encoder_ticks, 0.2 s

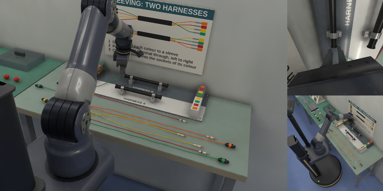R joints -13 53 64 3 57 -100, 624 144 48, 8 6 -99, -92 -37 -10, 18. Torso joints 456. Base. Camera -381 -429 691, 76 34 -55, 44 -89 6
1897,2656,2777,2082,2696,910,18,456,0,0,2048

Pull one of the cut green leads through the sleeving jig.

1896,2648,2781,2081,2700,911,19,456,0,0,2048
